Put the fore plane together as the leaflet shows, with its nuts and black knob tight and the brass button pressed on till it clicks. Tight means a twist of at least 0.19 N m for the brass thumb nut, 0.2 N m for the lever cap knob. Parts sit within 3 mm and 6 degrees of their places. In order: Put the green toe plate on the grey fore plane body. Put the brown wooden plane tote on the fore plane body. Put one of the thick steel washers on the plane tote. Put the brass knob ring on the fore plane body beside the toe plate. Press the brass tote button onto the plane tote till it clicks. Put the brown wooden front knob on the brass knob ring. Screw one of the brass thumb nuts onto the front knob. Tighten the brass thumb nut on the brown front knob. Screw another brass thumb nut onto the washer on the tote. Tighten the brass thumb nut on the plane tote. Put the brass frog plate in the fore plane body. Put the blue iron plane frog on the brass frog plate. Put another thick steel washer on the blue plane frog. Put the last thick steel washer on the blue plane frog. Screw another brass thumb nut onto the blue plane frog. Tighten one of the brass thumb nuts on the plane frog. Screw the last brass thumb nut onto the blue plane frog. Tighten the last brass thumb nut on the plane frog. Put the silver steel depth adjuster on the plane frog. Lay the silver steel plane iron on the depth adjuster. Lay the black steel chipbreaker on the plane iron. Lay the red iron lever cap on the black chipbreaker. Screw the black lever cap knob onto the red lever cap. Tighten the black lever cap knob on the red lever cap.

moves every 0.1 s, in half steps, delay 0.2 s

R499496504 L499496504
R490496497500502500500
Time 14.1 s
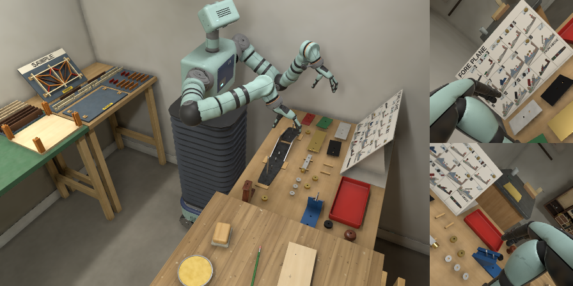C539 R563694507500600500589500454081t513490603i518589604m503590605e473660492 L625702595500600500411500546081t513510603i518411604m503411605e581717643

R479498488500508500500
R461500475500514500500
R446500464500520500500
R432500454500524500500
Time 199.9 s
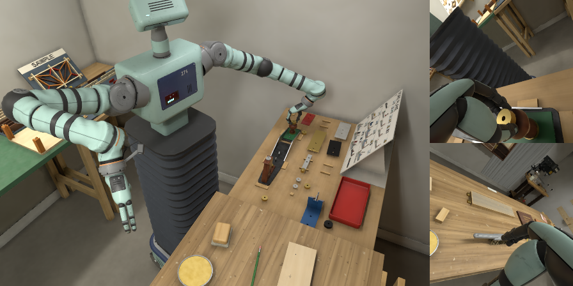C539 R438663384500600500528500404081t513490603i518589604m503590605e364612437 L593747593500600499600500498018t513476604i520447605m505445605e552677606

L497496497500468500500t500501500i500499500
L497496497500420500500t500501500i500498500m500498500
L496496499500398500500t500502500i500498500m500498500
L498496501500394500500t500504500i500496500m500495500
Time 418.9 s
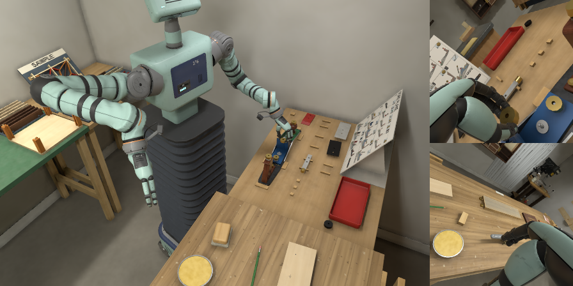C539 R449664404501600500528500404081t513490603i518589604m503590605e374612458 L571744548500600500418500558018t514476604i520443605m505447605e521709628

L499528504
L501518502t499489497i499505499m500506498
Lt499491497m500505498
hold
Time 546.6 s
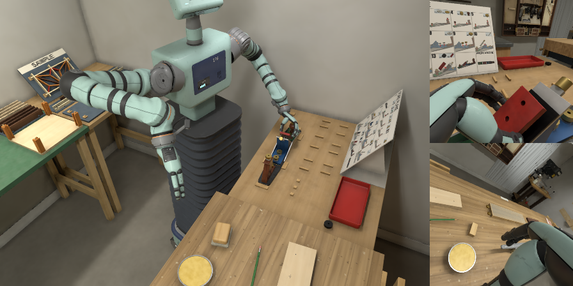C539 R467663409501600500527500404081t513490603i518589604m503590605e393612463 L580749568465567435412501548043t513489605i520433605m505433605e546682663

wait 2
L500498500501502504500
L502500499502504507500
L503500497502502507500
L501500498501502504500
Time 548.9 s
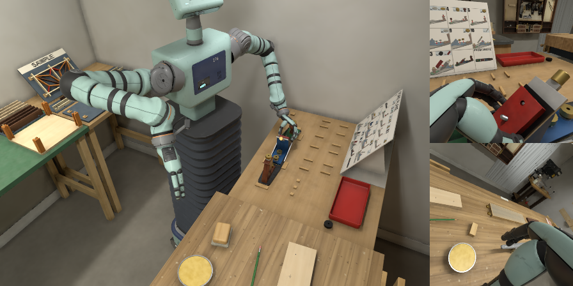C539 R467663409501600500527500404081t513490603i518589604m503590605e393612463 L579752565467570437412501547048t512491605i520431605m505431605e561675659

hold
Lt500502500i500499500
Lt500499500
hold
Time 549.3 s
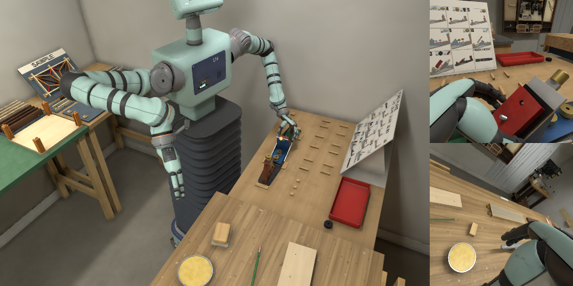C539 R467663409501600500527500404081t513490603i518589604m503590605e393612463 L579752565467570437412501547057t513496605i520426605m505427605e561675658

hold
L503486505
L506474510
L506464514
L508456517
L506458514
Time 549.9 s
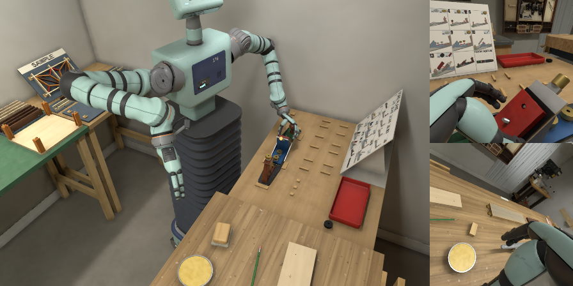C539 R467663409501600500527500404081t513490603i518589604m503590605e393612463 L580748567467570437412501547056t513496605i520426605m505427605e562670660

L506464510
L504472507
L503482505
L501490502
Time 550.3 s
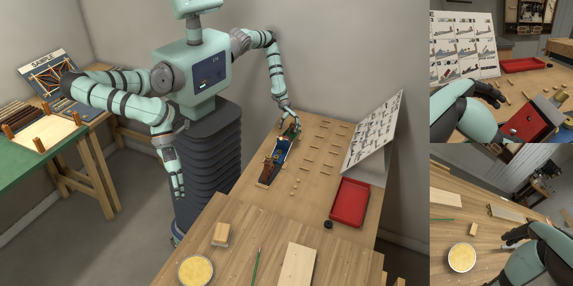C539 R467663409501600500527500404081t513490603i518589604m503590605e393612463 L581739570467570437412501547056t513496605i520426605m505427605e564662662

hold
hold
hold
hold
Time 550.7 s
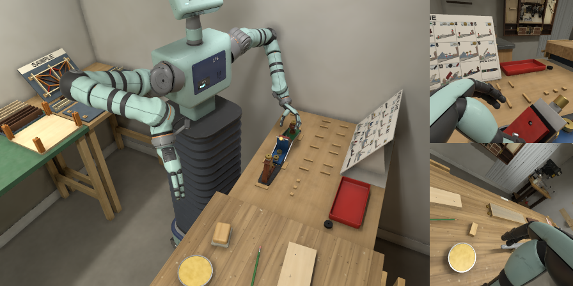C539 R467663409501600500527500404081t513490603i518589604m503590605e393612463 L582738570467570437412501547056t513496605i520426605m505427605e564661663

L503494490503508497500t500498500i500501500m500501500
L505488481504520493500t500493500i500503500m500504500
L508482473505528491500t500498500i500501500m500501500
L507480467505530489500t500493500i500504500m500504500
L507480462506532487500t500502500i500499500m500499500
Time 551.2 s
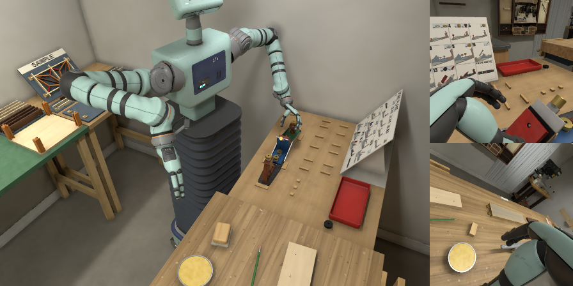C539 R467663409501600500527500404081t513490603i518589604m503590605e393612463 L582737568463572442417503556051t513492605i520428605m505429605e566661661

L507478460506536485500i499500500
L508476459507538483500i500499500
L507476460507540483500t500501500m500499500
L507476460507540483500i500501500m500501500
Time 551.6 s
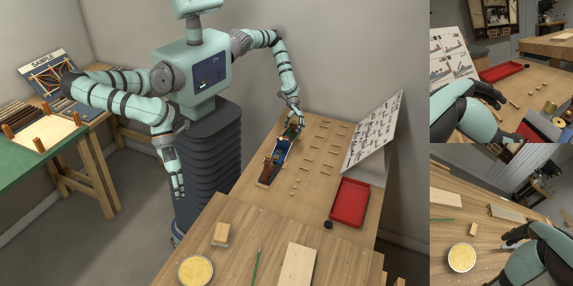C539 R467663409501600500527500404081t513490603i518589604m503590605e393612463 L584733560458579456435507576051t513492605i520428605m505429605e572663655

L509478461507538481500t500501500i500499500m500501500
L521488462510518480500t500495500i500502500m500503500
L533496464514494481500t500499500m500501500
L543498458516484480500t500496500m500502500
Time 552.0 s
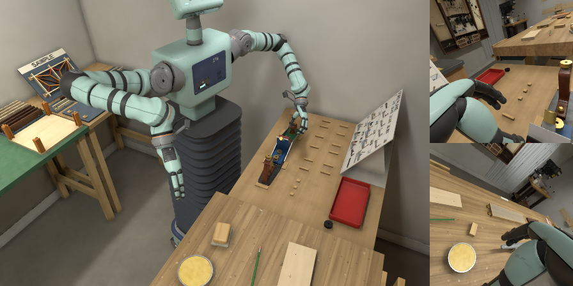C539 R467663409500600500527500404081t513490603i518589604m503590605e393612463 L587730550461588474460509591051t513493605i520428605m505429605e579664648

L549500453517480476500t499500500m500501500
L553500453518478474500m500501500
L555500453520478474500
L550500456519480476500i500501500
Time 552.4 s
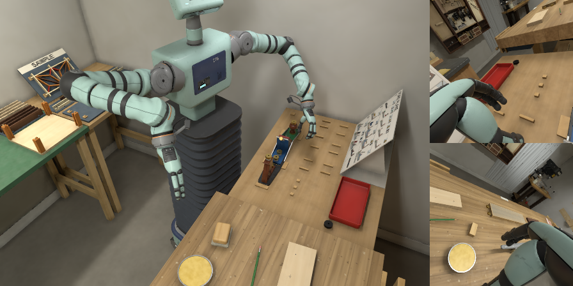C539 R467664409500600500527500404081t513490603i518589604m503590605e393612463 L597731542477595481450505587047t513490605i520430605m505431605e583669638

L542500460518482480500t500501500i500500499
L534500468515484483500t501496500i500502500m500502500
L525500476512488487500t500499500i500501500m500501500
L517498484508492492500t501496499i500503500m500502499
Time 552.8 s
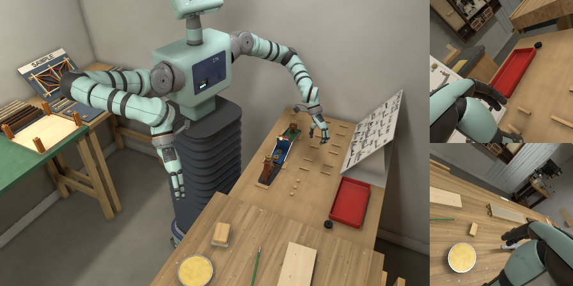C539 R467664409500600500527500404081t513490603i518589604m503590605e393612463 L609732532495600495438501578047t512490605i520431605m505431605e586676626

L511498491508494494500t500501500i500501500m500499500
L505498495m500499500
Lt500502500i500499500
hold
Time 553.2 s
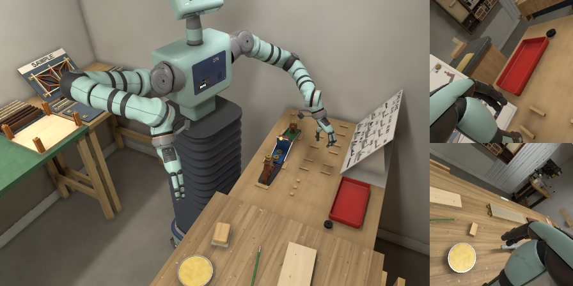C539 R467664409501600500527500404081t513490603i518589604m503590605e393612463 L613732529500600500434500575044t513489605i520433605m505432605e587678620

hold
hold
L499498504
hold
L499498504
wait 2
B500500499
B501499492
B502497479
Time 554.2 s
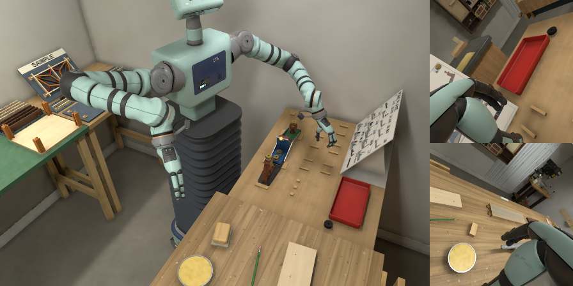C539 R467663409501600500527500404081t513490603i518589604m503590605e393612463 L613732529500600500434500575045t513490604i520432605m505432605e587678620

B503494465
B504492452
L496496499 B505490442
B505489435
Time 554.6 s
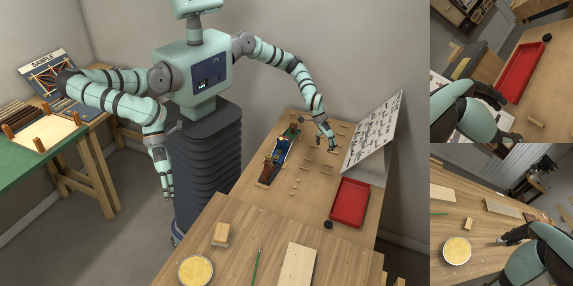C539 R451663409500600500517500401081t513490603i518589604m503590605e383612470 L608732514500600500442500582045t513490604i520432605m505432605e591678606

B505488430
B506488429
B506488432
B505489438
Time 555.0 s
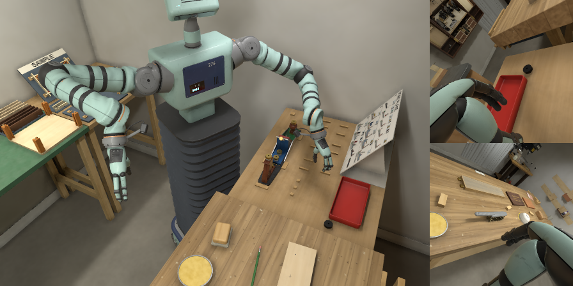C539 R422664411501600500499500400081t513490603i518589604m503590605e364612487 L595732486500600500458500591045t513490604i520432605m505432605e596678576

B504491448
B503493459
B502495472
B501498487
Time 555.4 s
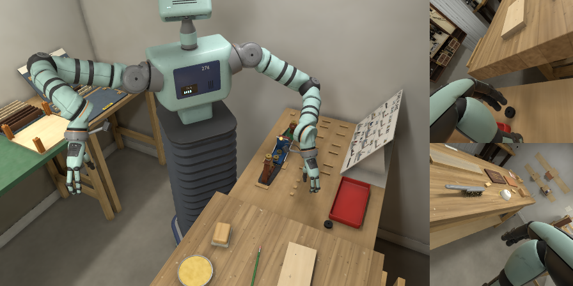C539 R392664419501600500480500402081t513490603i518589604m503590605e351612502 L576732460500600501476500597045t513490604i520432605m505431605e595678553

hold
hold
hold
hold
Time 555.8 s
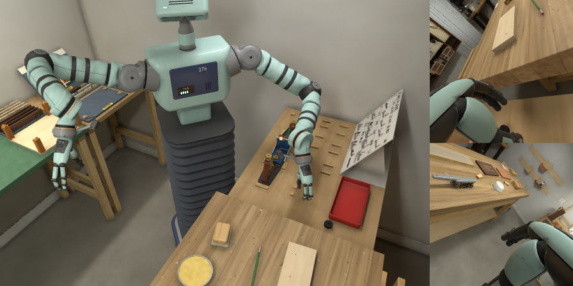C539 R388663421501600500478500403081t513490603i518589604m503590605e350612505 L574732457500600500479500598045t513490604i520432605m505431605e595678549

hold
hold
hold
hold
